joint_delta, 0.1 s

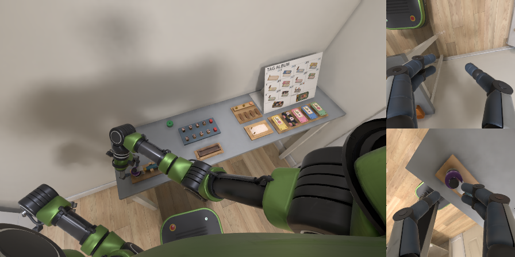R joints -46 28 67 40 -101 84, 409 216 127, 0 0 -100, 84 -54 0, 36, tips 0 -27 146, 12 26 147, -12 26 147. L joints 46 -13 119 -23 -73 -144, 293 501 132, 0 0 -100, 15 99 0, 51, tips 0 34 145, 12 -33 146, -12 -33 146. Torso joints 782. Base. Camera 99 -13 922, 50 -12 -86, -22 -97 0

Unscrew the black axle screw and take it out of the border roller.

R497554382460438313497t500502500i500499500m500499500 L500500500500500500499t500500500i500500500m500500500 B500500500
